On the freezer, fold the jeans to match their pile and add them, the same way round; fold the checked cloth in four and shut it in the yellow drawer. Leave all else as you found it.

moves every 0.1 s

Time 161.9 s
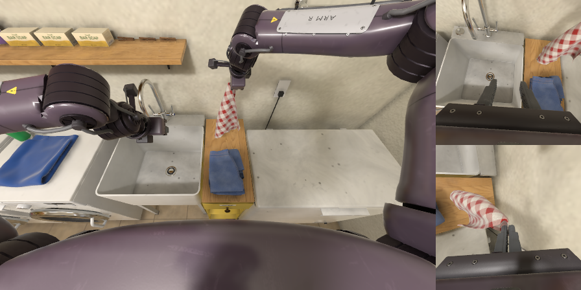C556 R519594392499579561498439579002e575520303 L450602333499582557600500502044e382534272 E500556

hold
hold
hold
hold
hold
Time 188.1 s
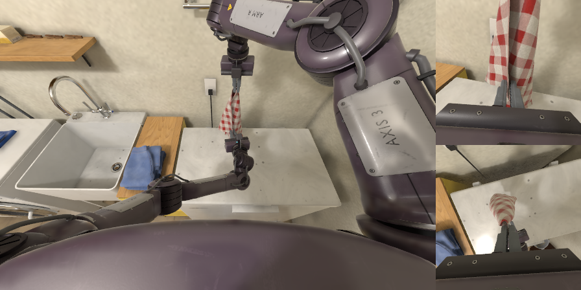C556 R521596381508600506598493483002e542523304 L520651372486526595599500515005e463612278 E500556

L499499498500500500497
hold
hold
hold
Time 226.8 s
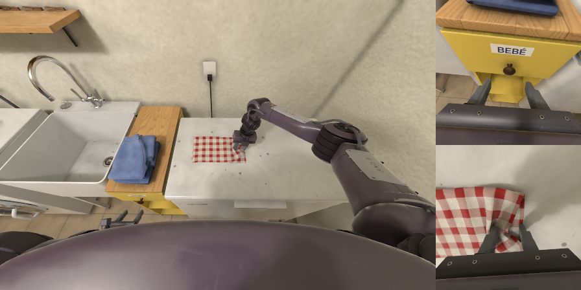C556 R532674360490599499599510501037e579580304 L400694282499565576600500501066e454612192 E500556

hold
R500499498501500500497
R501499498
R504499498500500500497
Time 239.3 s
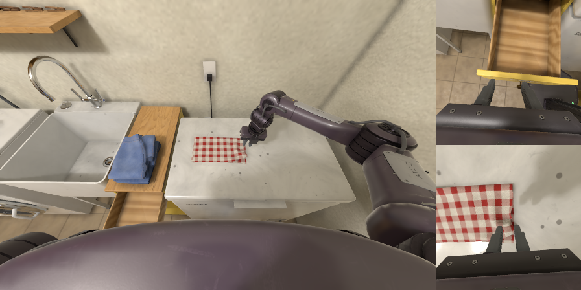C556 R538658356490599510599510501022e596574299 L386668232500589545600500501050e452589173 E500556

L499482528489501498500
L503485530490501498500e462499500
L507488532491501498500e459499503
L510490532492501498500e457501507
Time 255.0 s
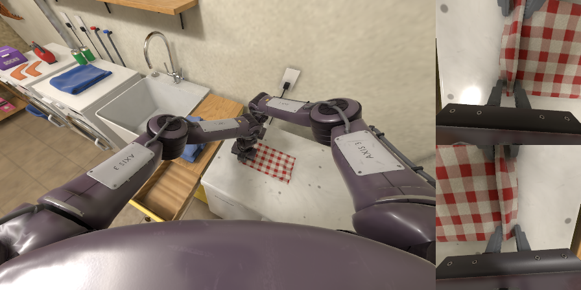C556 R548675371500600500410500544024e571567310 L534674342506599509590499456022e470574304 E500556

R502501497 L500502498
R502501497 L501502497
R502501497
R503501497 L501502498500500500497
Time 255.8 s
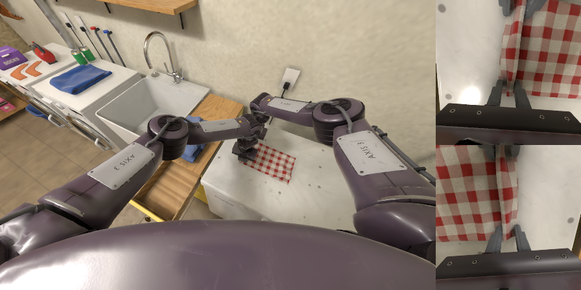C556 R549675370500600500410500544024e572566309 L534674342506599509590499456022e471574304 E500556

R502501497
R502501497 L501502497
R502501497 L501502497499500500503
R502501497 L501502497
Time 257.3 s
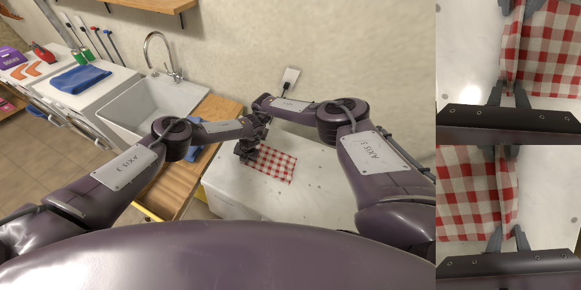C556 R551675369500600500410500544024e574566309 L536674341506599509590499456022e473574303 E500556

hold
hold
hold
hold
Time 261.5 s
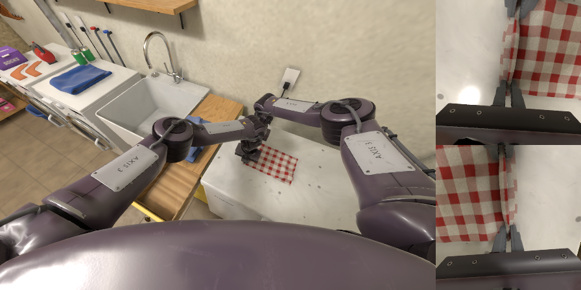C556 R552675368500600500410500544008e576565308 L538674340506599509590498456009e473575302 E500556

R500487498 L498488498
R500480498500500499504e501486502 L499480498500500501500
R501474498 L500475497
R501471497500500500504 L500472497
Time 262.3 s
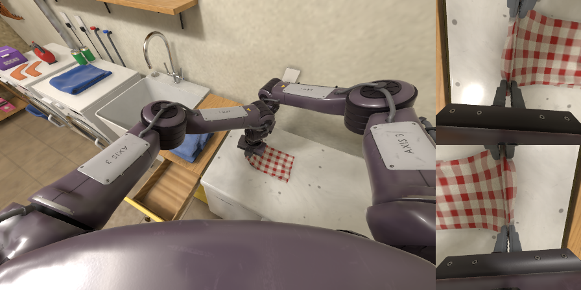C556 R553658368500600500410500544003e583554307 L539658339505599509590500456008e470565306 E500556

hold
hold
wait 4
R499499499
hold
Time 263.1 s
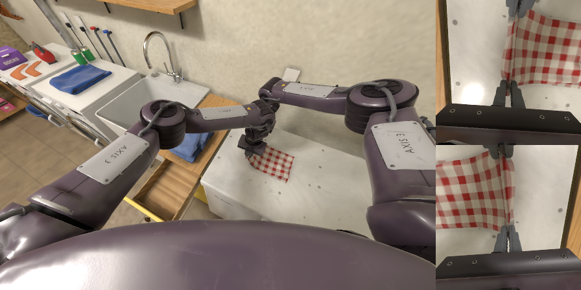C556 R553658368500600500410500544003e583554307 L539657339505599509590500456008e470565306 E500556

hold
hold
R501492498500501500500 L500492498500501500500
R503483497500502500500 L502483497500502500500
R504474496500503500500 L503475496500503500500
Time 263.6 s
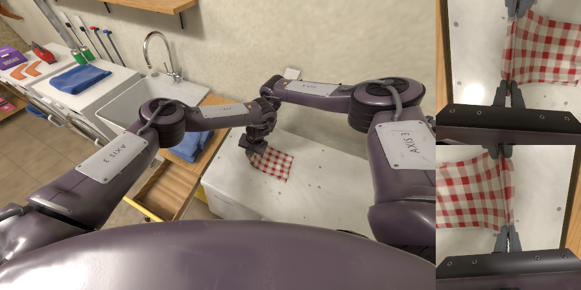C556 R554654367500600500411500545003e584552307 L539654339505599509589500455008e470563306 E500556

R505470494499504500500 L503470495500504500500
R506468493499504500500 L502468495500504501500
R506468492499504500500 L500469495500504501500
R506469491499506500500 L500469494500506500500e498477501
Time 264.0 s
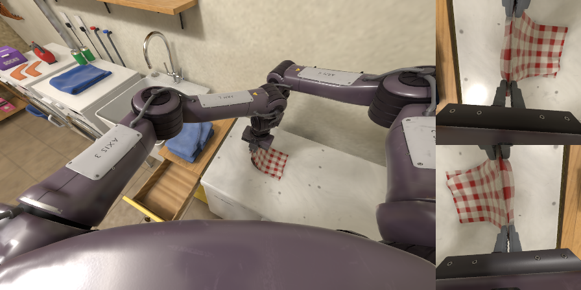C556 R557641365499600499414500551003e590545304 L541641337505599509586500449008e470557307 E500556

R506469490499507500500e509484493 L499469494500507500500e498468502
R507469488500509500500e509479492 L497469493500509500500e497466500
R507470486500511500500e510479491 L496470492500511500500e495467498
R506473483499512500500e509480489 L494473492500512500500e494470498
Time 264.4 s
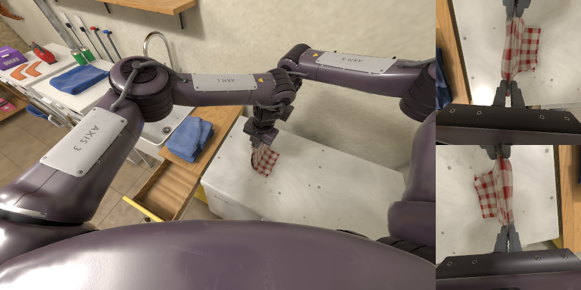C556 R560628360499600499421500562003e596537299 L540628335506599509579500438008e467542307 E500556

R506473482499512500500e510482488 L494473492500512500500e494472497
R506474481499512500500e511484487 L493473491499512500500e493475496
R504475480499512501500e510483486 L493475490499512500500e492477496
R501477479500513501500e510486486 L492478490500513500500e491478495
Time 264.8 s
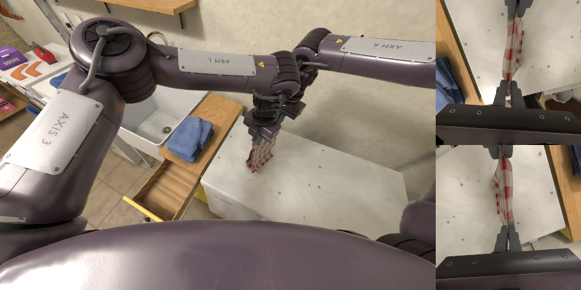C556 R563617353497600498434500575003e602528292 L538616332508599507566500425008e463530306 E500556

R498480478500514500500e509489487 L491481490500514500500e491482496
R496484477499514500500e507490489 L489484490500514500500e489487498
R495487478499514500500e507492489 L488486491500514500500
R494488477499514500500e507493489 L486488492500513500500
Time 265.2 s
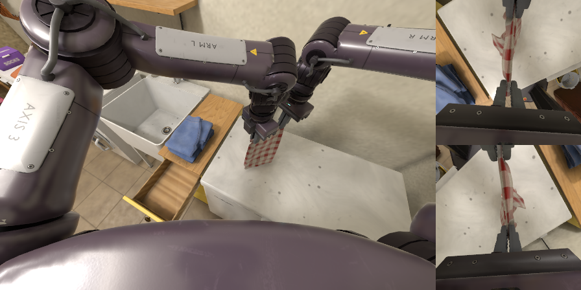C556 R562610344497600498452500588003e607524286 L534609328509599505548500412008e457523305 E500556

R493489476499514501500e507492488 L486489491500513500500
R492491476500514501500e508495488 L486491491500514500500
R492493475500514500500e508500490 L486493490500514500500
R492495474499514500500e508502491 L486495490500514500500
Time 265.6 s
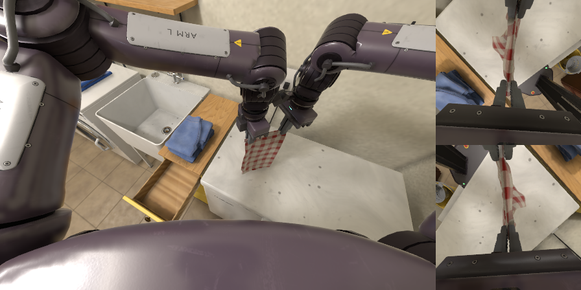C556 R559606333495600499472500596003e611522280 L528605324510599503529500404008e450519304 E500556

R491497474499514501500e506498491 L486497490500514500500
R490499473500515500500e505495490 L485499488500514500500
R489499471500515500500e503497492 L485500487500514500500
R487499471500514500500 L486500486500514500504
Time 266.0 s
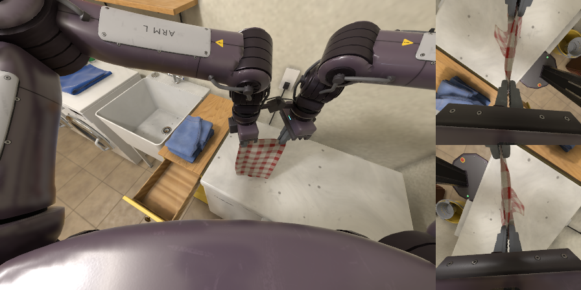C556 R555605322495600500494500600003e614521275 L523605320511599501507500400003e444518303 E500556

R487499472500513500500 L487499487500514500500
R489500478500511500500 L490499490500511500500
R492500485499508500500 L493499493500507500500
R496500492 L496500496500503500504
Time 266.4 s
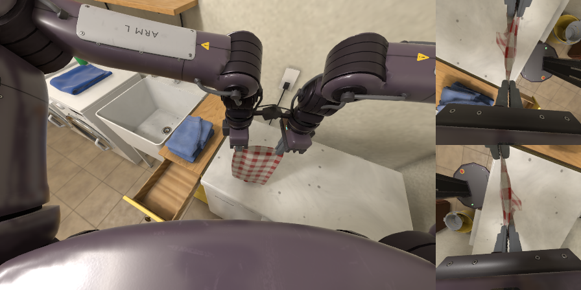C556 R551605313495600500510500599003e616522274 L519605316511599499490500400003e440517303 E500556

hold
R499499499
L499499498
hold
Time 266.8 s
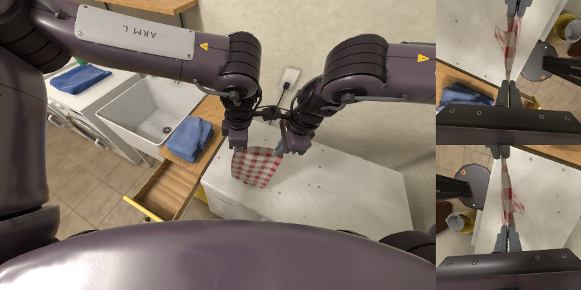C556 R551605312495600500511501599003e616522273 L518605315511599499490500401003e439517303 E500556

hold
hold
hold
hold
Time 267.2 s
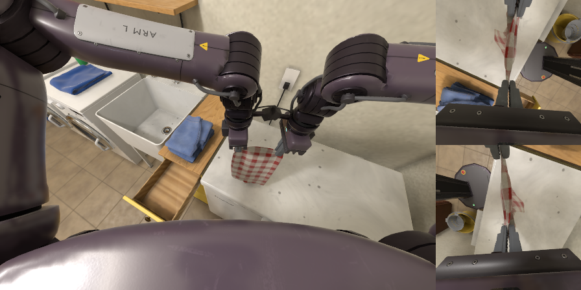C556 R551605312495600500510501599003e616522274 L518605315511599499490500401003e440517303 E500556

hold
hold
hold
L499499499500501500500
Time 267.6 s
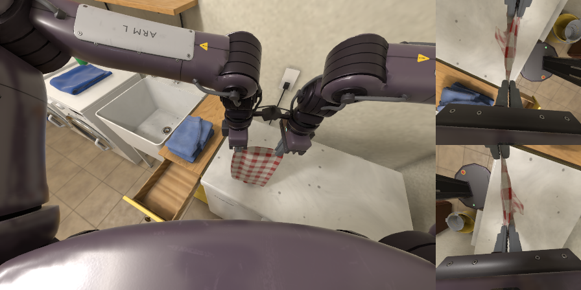C556 R551605312495600500510501599003e616522274 L518605315511599499490500401003e439517303 E500556

hold
R499499499
L499500498
hold
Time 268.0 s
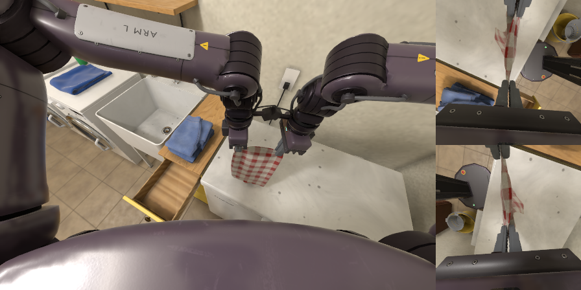C556 R551605312495600500510501599003e616522274 L519605316511599499489500401003e440517303 E500556

hold
hold
hold
hold
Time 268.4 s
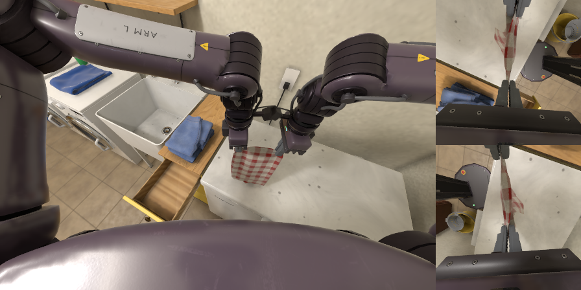C556 R551605312495600500510501599003e616521274 L519605315511599499489500401003e440517303 E500556

hold
hold
hold
hold
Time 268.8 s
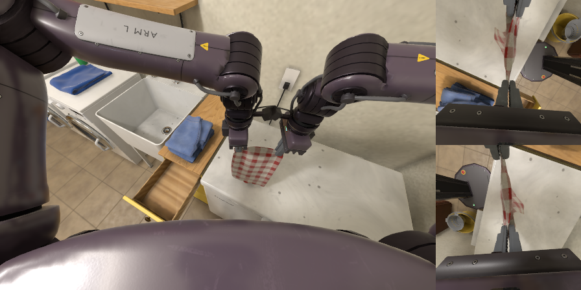C556 R551605312495600500510501599003e616521274 L519605315511599499489500401003e440517303 E500556

hold
hold
hold
hold
hold
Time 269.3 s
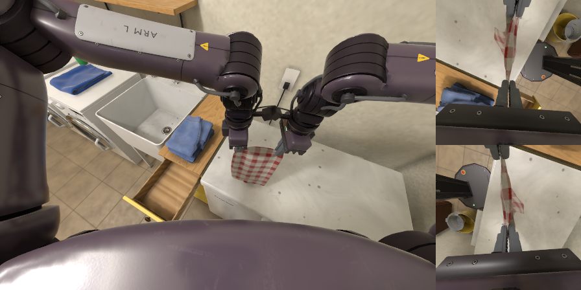C556 R551605312495600500510501599003e616521274 L519605315511599499489500401003e440517303 E500556

B500500493
B500500479
B500500463
B500500450
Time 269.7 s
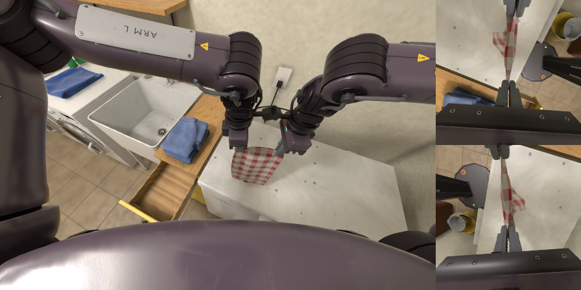C556 R551605312495600500510501599003e616521273 L519605315511599499489500401003e440517303 E500556

B500500440
B500500434
B500500432
B500500433
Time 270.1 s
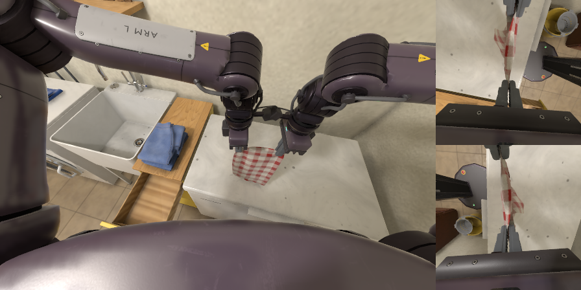C556 R551605312495600500510501599003e616522273 L519605315510599499489500401003e440517303 E500556

B500500438
B500500446
B500500458
B500500473
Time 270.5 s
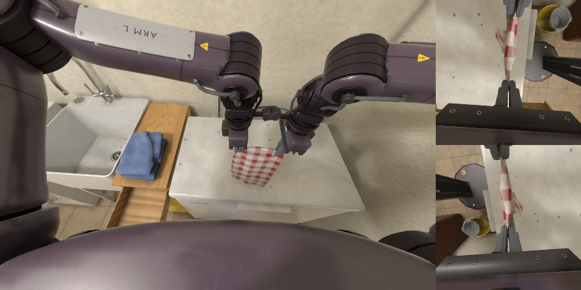C556 R550605312495600500510501599003e615522274 L518605315510599499489500401003e439517303 E500556

B500500489
hold
hold
hold
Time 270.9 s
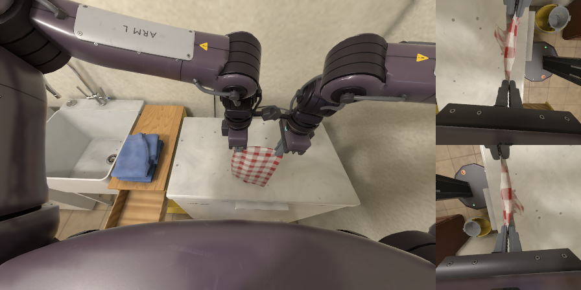C556 R551605312495600500510501599003e616521274 L518605316511599499489500401003e440517303 E500556

hold
hold
hold
hold
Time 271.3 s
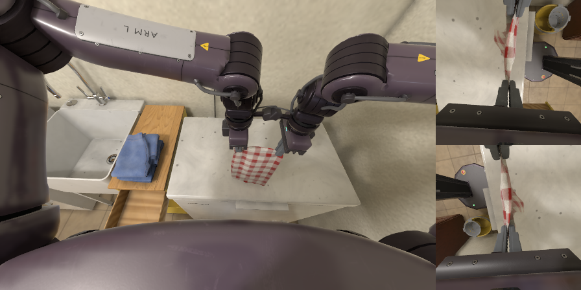C556 R551605312495600500510501599003e616522274 L519605315511599499489500401003e440517303 E500556

hold
hold
hold
hold
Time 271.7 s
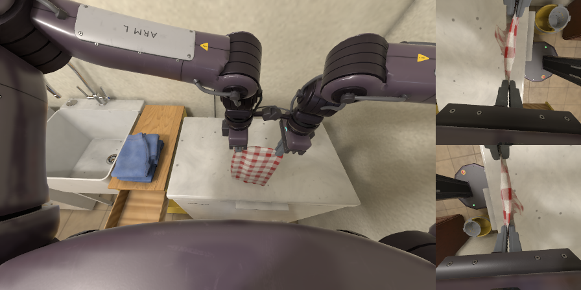C556 R551605312495600500510501599003e616521274 L519605315511599499489500401003e440517303 E500556

hold
hold
hold
hold
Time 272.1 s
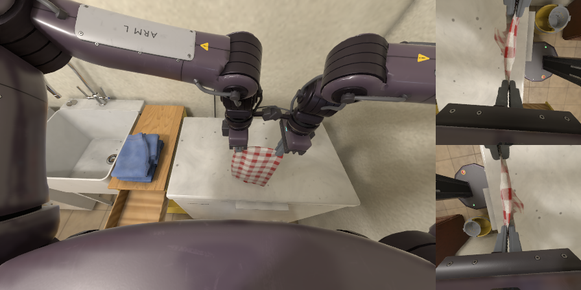C556 R551605312495600500510501599003e616522274 L519605315511599499489500401003e440517303 E500556

hold
hold
hold
hold
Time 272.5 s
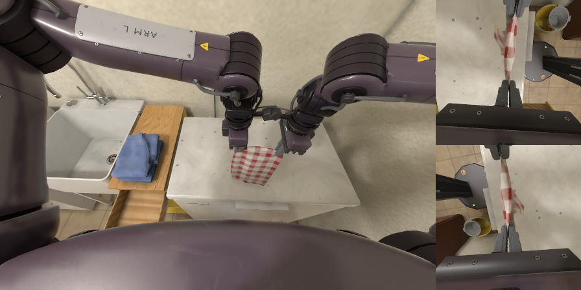C556 R551605312495600500510501599003e616521274 L519605315511599499489500401003e440517303 E500556

hold
hold
hold
hold
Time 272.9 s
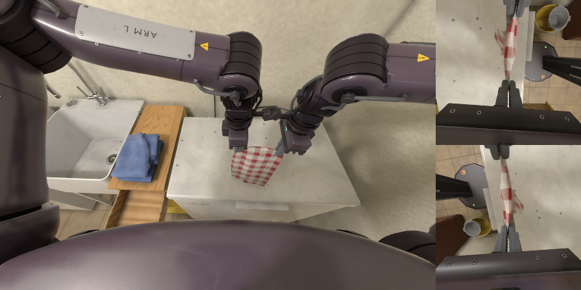C556 R551605312495600500510501599003e616521274 L519605315511599499489500401003e440517303 E500556

hold
hold
hold
hold
R495497505501500500500 L495497504501500500500
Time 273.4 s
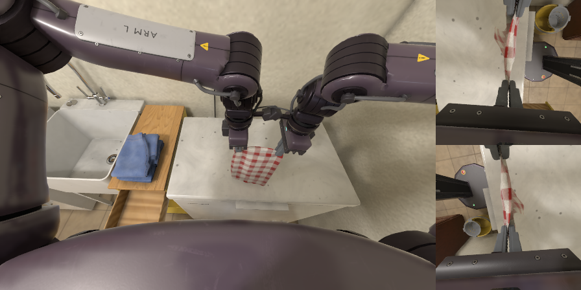C556 R551605312495600500510501599003e616521274 L519605315511599499489500401003e440517303 E500556

R491494511502499500500 L492494511502499500500
R488492518503499499500 L488493518502499500500
R486491523503499499500 L485492522503499500500
R485491525503499500500 L484492524503499499500
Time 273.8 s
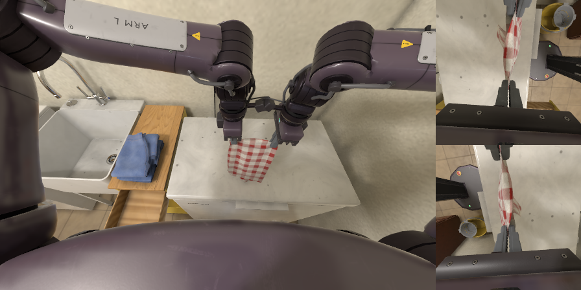C556 R546602320495600503509497600003e610519279 L514602323511599502491503401003e436515302 E500556

R485492525503499500500 L485492524503499499500
R486493525504499500500e481492514 L486493523504499500500
R486494525504499500500 L486494523504498501500
R486494525504499500500 L486495524503498500500
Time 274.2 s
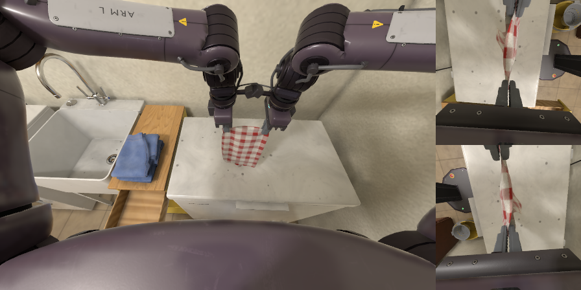C556 R540600332495600508507493599003e603515284 L508600334511599507493508401003e433514301 E500556

R485495525504499500500 L486496525503499500500e496498498
R485496526503499500500 L485496525504499500500e497498498
R485496526503499500500 L485496525504499500500e497500499
R485497525504500500500 L485497524503500499500e497501500
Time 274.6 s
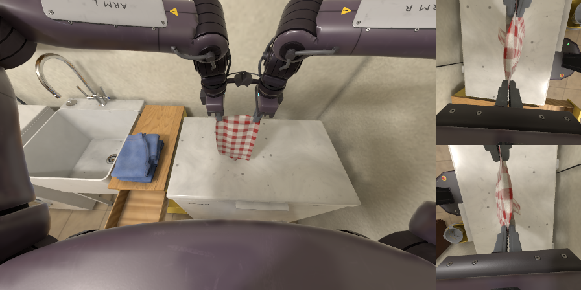C556 R534598344495599512506488599003e595514290 L502598345511599512494513401003e431514300 E500556

R485497525504500499500 L485496525503500499500
R486497526503499500500 L486496525504499500500
R487497526503499500500 L486498525504499500500
R488497526504499500500 L487498525503499500500
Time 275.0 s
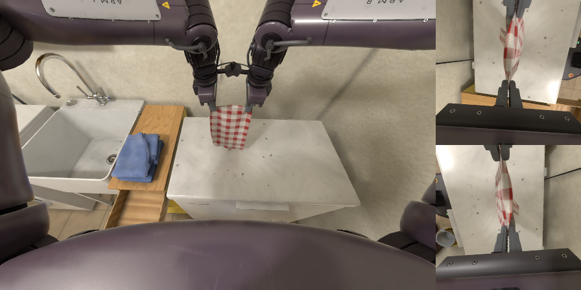C556 R528597356495599516505484599003e587514295 L496597357511598517495517402003e430514300 E500556

R488497527504499500500e477500510 L488498526503499500500
R490499527504499500500 L490498526504499500500
R491499528504499500500 L491499526504499500500
R492499528503500500500 L492500527503499500500
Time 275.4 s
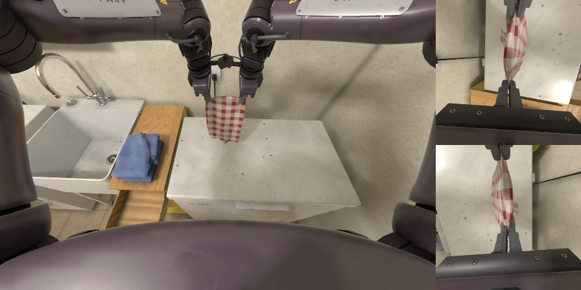C556 R524597368495598521503479598003e578515299 L492597369511597521497522402003e432516301 E500556

R492499528503500500500 L493500527503499500500
R493501527504499500500 L493501527504499500500
R494501526504499500500 L494501526504499500500
R496501521503500500500 L496501520503500500500e514506505
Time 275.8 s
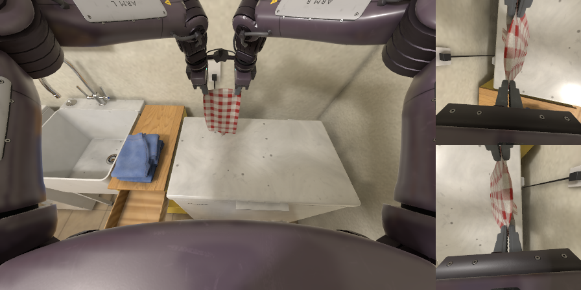C556 R521597381495597526502474597003e569518302 L489597382511596526498526403003e436519303 E500556

R498501514503500500500 L497501513502500500500
R499500505 L499499505
L500499499
L500499498
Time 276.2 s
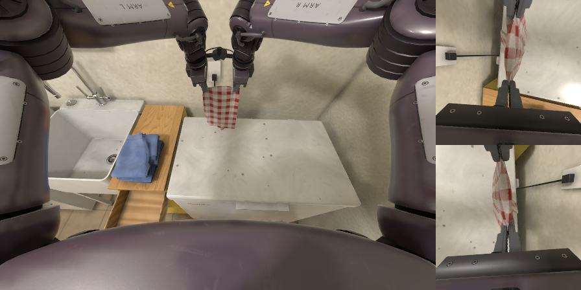C556 R520598385495596528502472596003e566519303 L488598386511596527498528404003e438519303 E500556

hold
hold
hold
R501500499 L500500498
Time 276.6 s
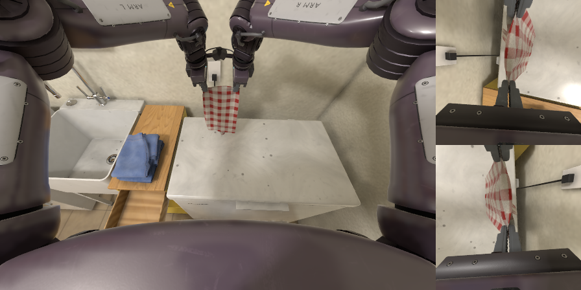C556 R520598385495596528502472596003e566519304 L488598386511596527498528404003e438520304 E500556

R501500499 L500500498
R501500498
hold
hold
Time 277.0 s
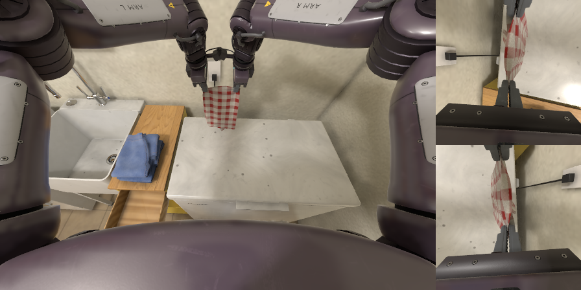C556 R520598385495596528502472596003e566519304 L488598386511596527498528404003e438520304 E500556

hold
hold
hold
hold
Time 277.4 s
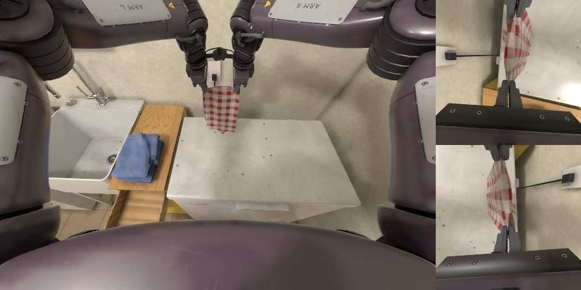C556 R520598385495596528502472596003e566519304 L488598386511596527498527404003e438520304 E500556

hold
hold
hold
hold
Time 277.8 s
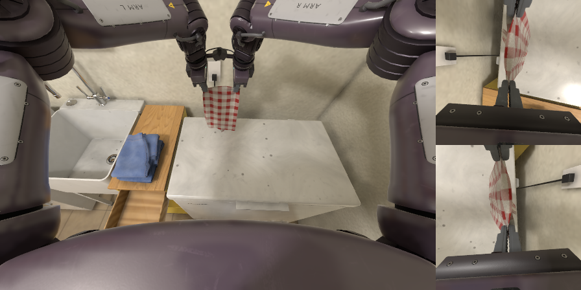C556 R520598385495596528502472596003e566519304 L488598386511596527498528404003e438520304 E500556

hold
hold
hold
hold
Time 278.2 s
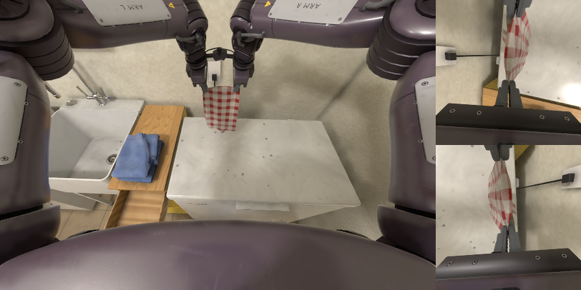C556 R520598385495596528502472596003e566519304 L488598386511596527498528404003e438520304 E500556

hold
hold
hold
hold
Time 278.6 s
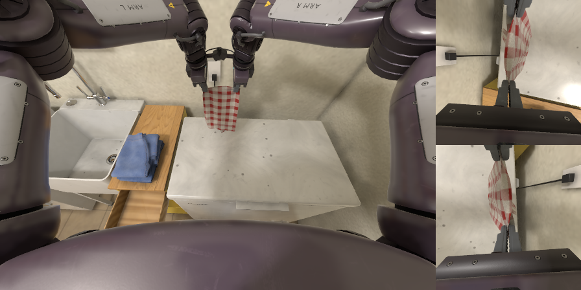C556 R520598385495596528502472596003e566519304 L488598386511596527498528404003e438520304 E500556

hold
hold
hold
hold
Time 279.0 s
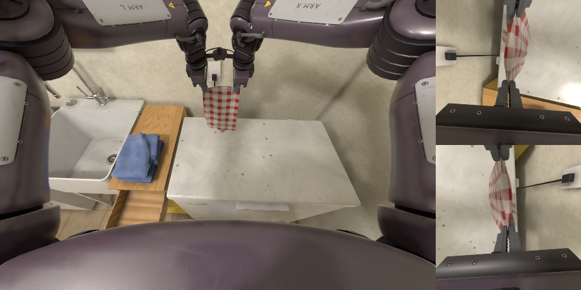C556 R520598385495596528502472596003e566519304 L488598386511596527498528404003e438520304 E500556

hold
hold
hold
hold
